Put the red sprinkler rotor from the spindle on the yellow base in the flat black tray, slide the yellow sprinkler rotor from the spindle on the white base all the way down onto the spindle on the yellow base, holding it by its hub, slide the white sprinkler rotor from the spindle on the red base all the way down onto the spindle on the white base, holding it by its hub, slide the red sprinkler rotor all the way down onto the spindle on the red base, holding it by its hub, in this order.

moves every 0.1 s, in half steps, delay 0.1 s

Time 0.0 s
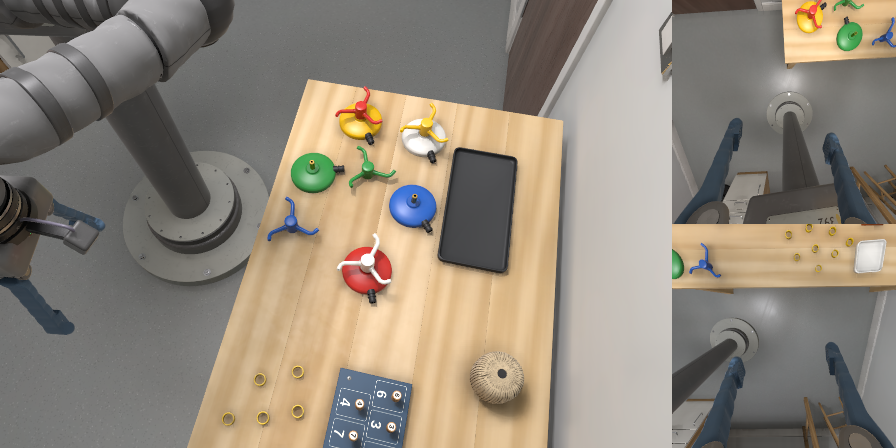C564 R412654308500600500493500400124e453608378 L445640457500600500457500410124e456582540

hold
R502500499
R507500493496502500500
R518500484489506498500
R535500473482512495500
R552500462476516492500
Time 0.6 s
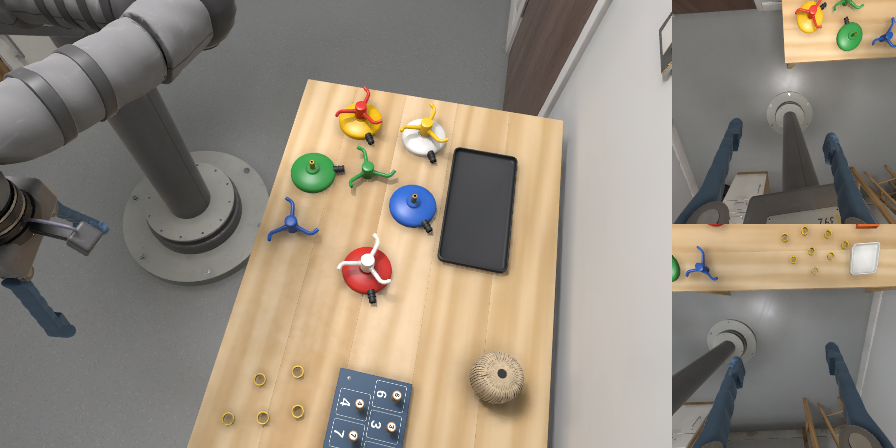C564 R414654306501600495490495401124e454611379 L445640457500600500457500410124e456582540

R571500455470518490500
R591502454465518486500e507598529
R611504458462516481500e501612535
R632508468462512474500e494624539
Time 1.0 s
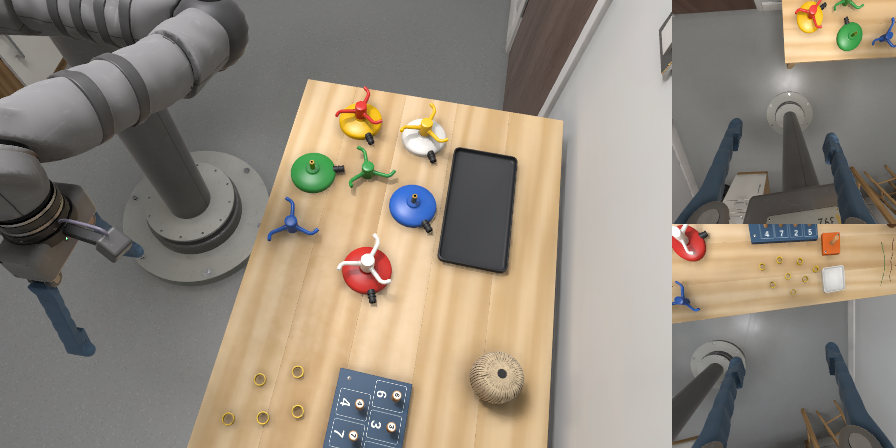C564 R426654299505598479480480404124e455622381 L445640457500600500457500410124e456582540

R650516483466506469500
R664528507473500465500
R671542534482492464500
R673558563492486462500e452640547
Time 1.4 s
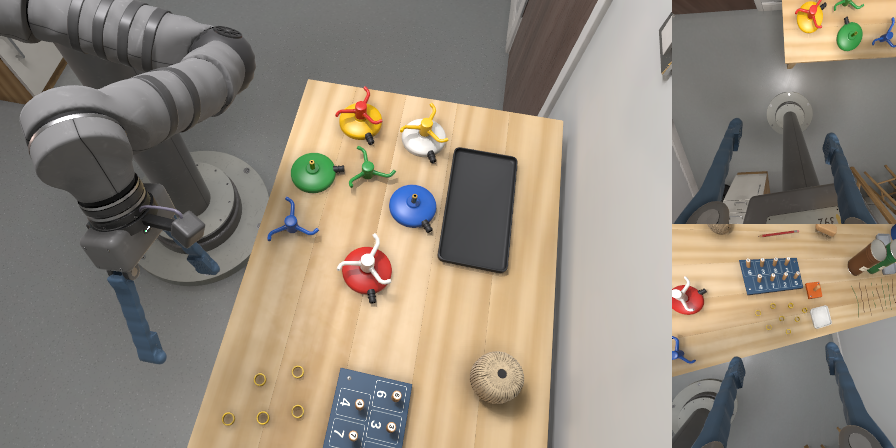C564 R451657296519590461472467410124e453644388 L445640457500600500457500410124e456582540

R666572589502482463500e442636544
R649584611512480466500e435628544
R628590627519480471500e433614543
R604592633525480477500e433598540
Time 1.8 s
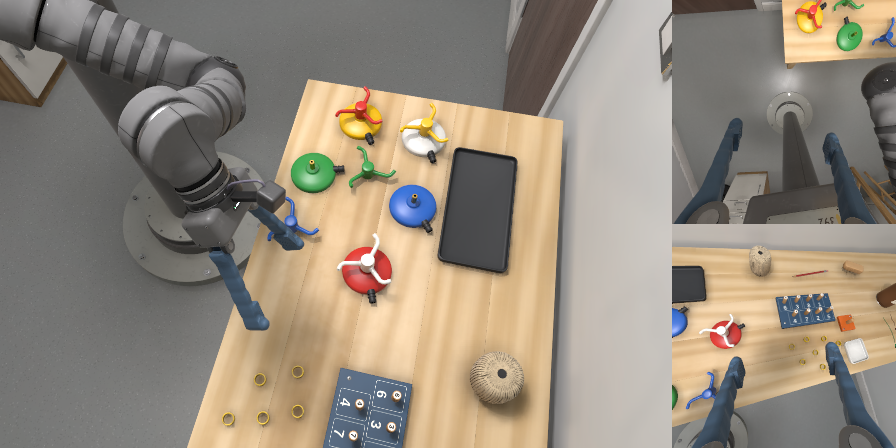C564 R478669311539585464474473407124e444667396 L445640457500600500457500410124e456582540

R581588631527480483500e436582534
R558578617527482487500e444566528
R540562596522486490500e455550522
R523542570517490494500e468534513
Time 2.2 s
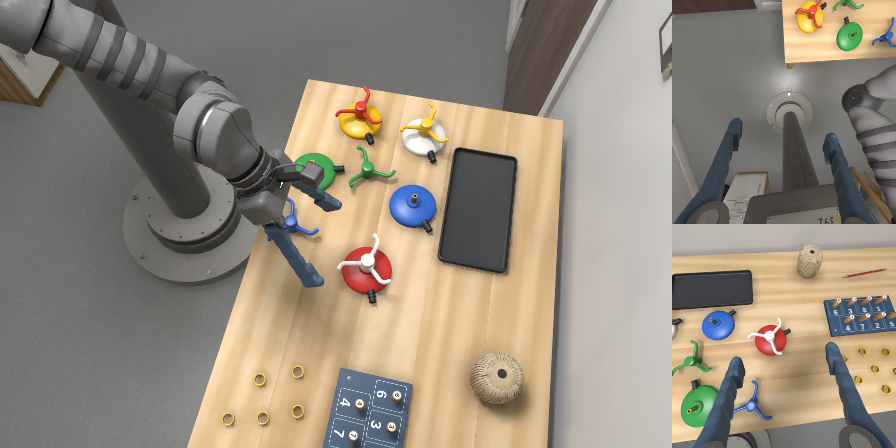C564 R491684332550585481482489402124e434681402 L445640457500600500457500410124e456582540

R511524540e481518507
R505510518506498498500
hold
hold
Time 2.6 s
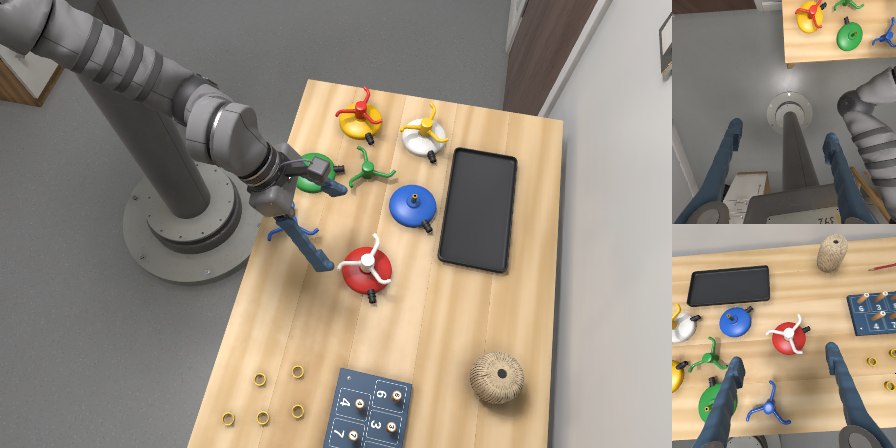C564 R494688339552585488485495401124e429686404 L445640457500600500457500410124e456582540

hold
hold
R505500523500498500460
R509500551500496500460
R517502591502492499460
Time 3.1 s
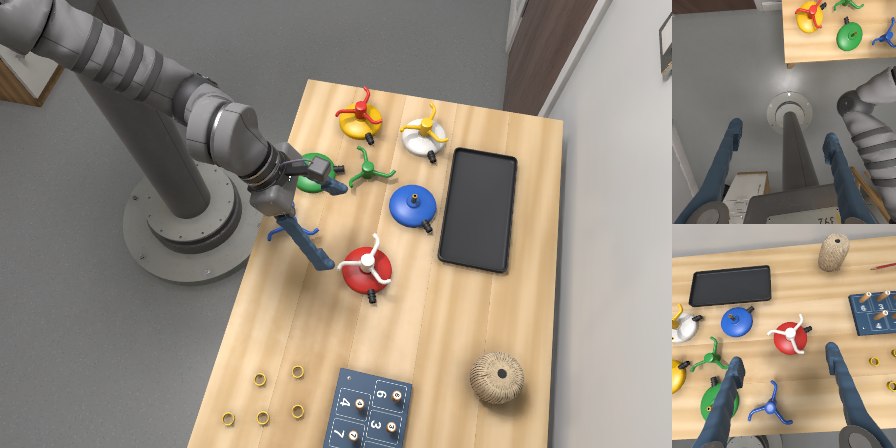C564 R494688341552585489485496401124e429686405 L445640457500600500457500410124e456582540

R522504616501490497500e479510575
R525504633502486496460e463526557
R525504640502486496460e449540528
R526506642503484498460e442546502
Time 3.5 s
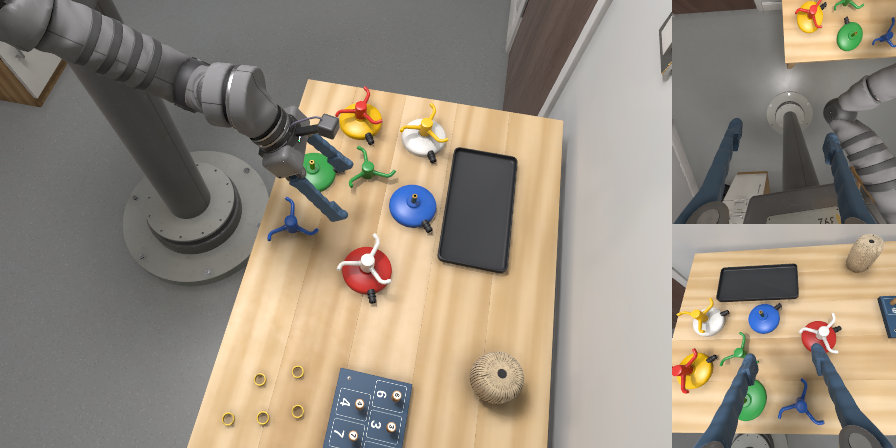C564 R498688363554584492492496400084e424689417 L445640457500600500457500410124e456582540

R527508644503484498460e446542494
R527510644505484497460e455532500
R526510645505484497478e461526499
R525512643505484497500e468522494
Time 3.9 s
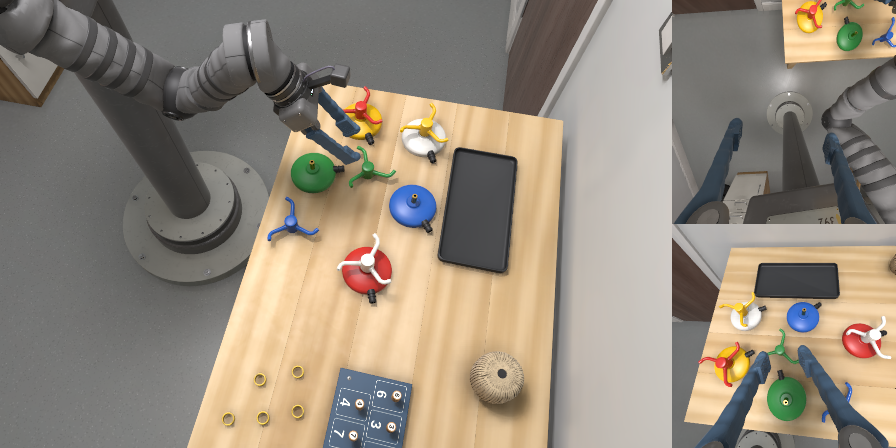C564 R502689384555583497499497400044e417695417 L445640457500600500457500410124e456582540

R525516640505484497500e473518498
R524524631505486497500e476516499
R521528619505488497500e477514498
R515534583503492498500e477514498
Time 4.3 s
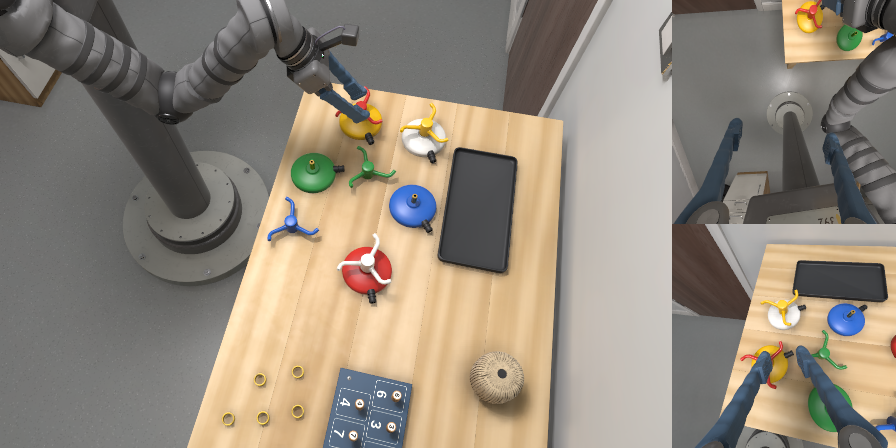C564 R506692408557582503507499400038e412698417 L445640457500600500457500410124e456582540

R508536547502494499500e477514493
R504528517e483510492
R500516504
hold
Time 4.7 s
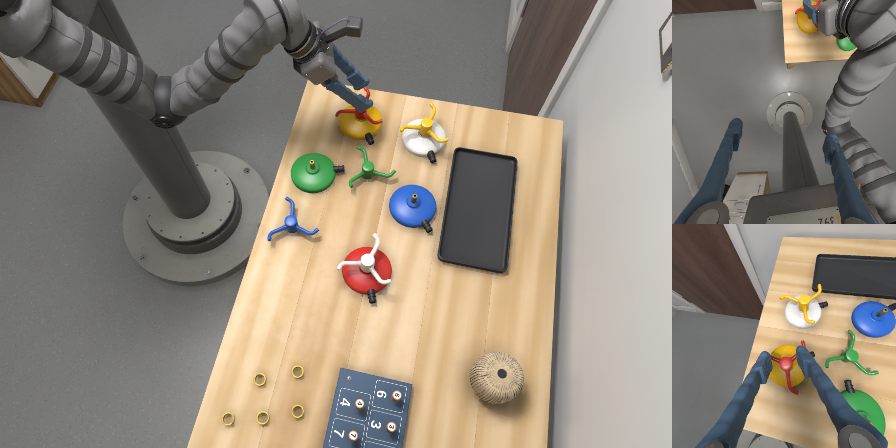C564 R508698416557582506510500401038e409700416 L445640457500600500457500410124e456582540

hold
hold
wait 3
R500520500
R499540498e475512502
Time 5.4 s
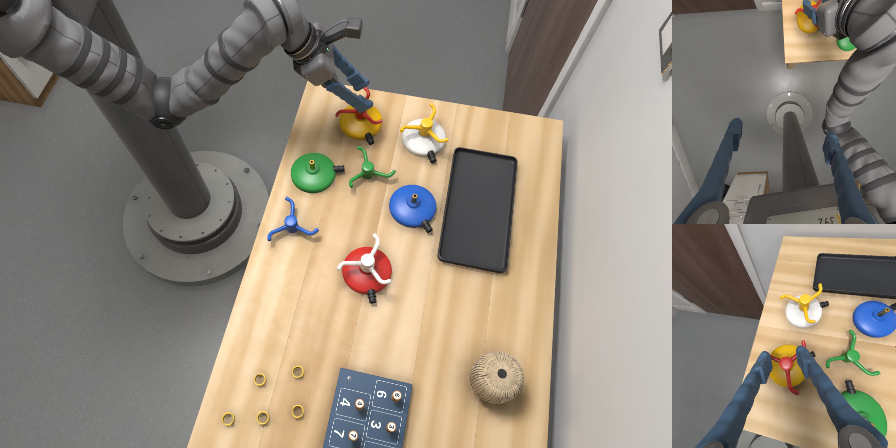C564 R508698416557582506511500401038e408700416 L445640457500600500457500410124e456582540

R499550498e471516495
R501542497e474514486
R500526500e484510489
hold
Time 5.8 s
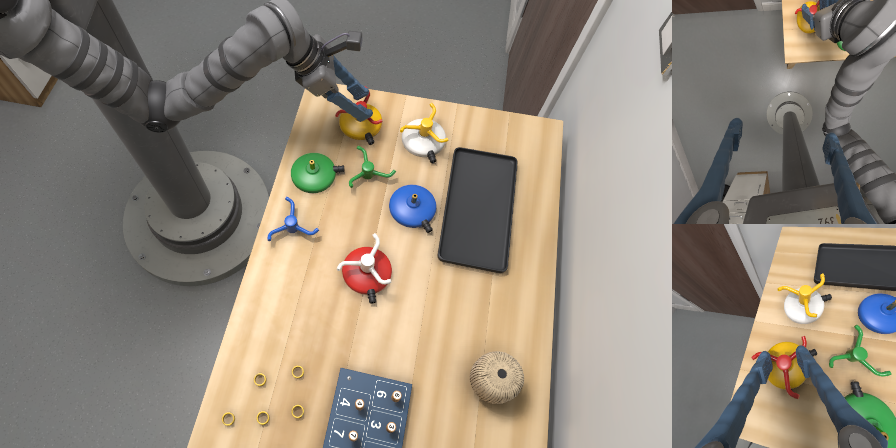C564 R508706416557582506511500401038e404702415 L445640457500600500457500410124e456582540

hold
R500500500500500500474
hold
hold
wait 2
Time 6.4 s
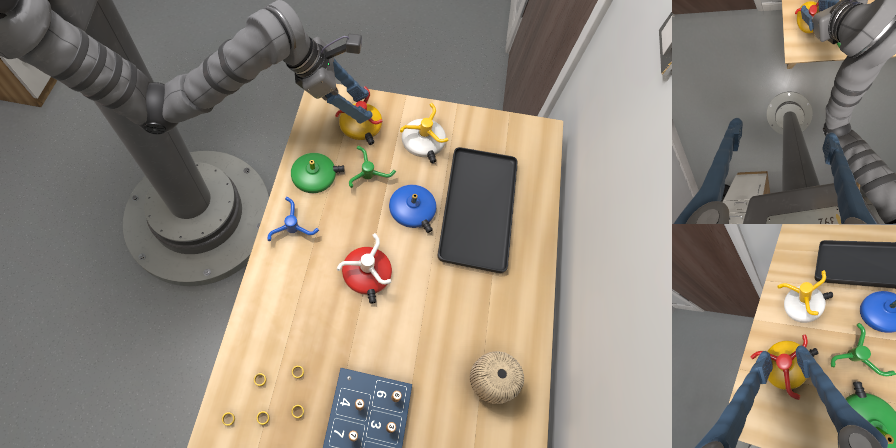C564 R508706416557582506511500401038e404703415 L445640457500600500457500410124e456582540

hold
hold
hold
R500486500
R500472500
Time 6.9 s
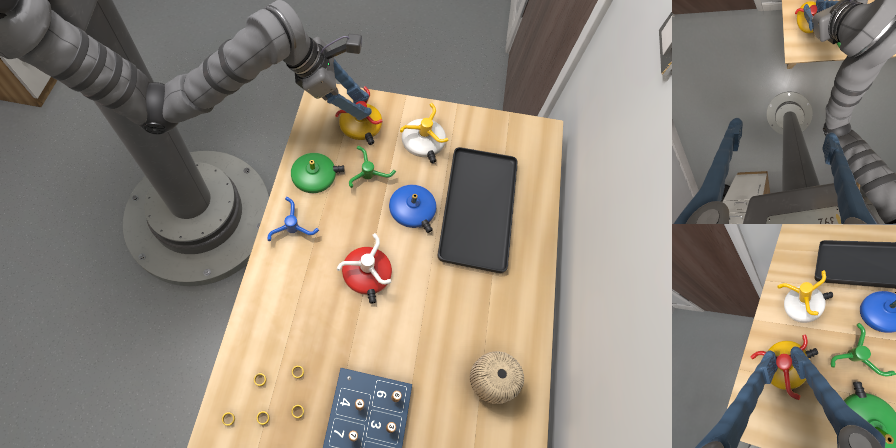C564 R508706416557582506511500401022e404703415 L445640457500600500457500410124e456582540

R500454500
R505448497500502500500e536484475
R533448477500504500500e553474471
R563454458500508500500e568462473
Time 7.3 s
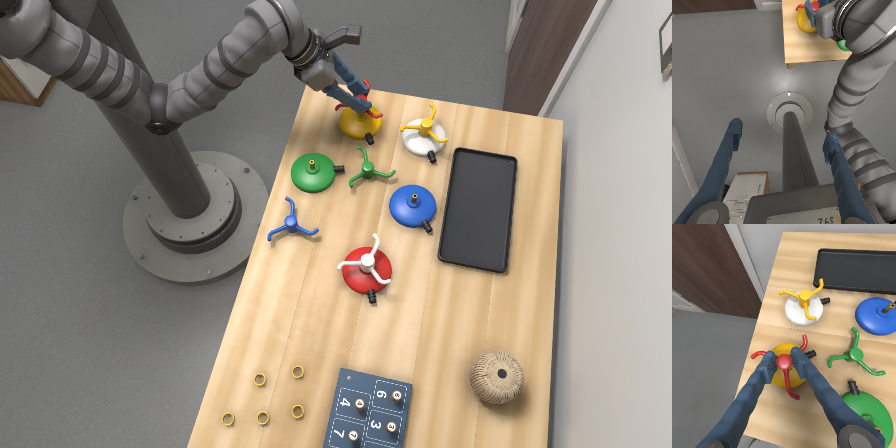C564 R508700416557582506510500401022e407701413 L445640457500600500457500410124e456582540

R591468438500510500500e576454482
R601478428502512499500e575450490
R605488426502514499500e571448495
R608494427501514497500e567444498
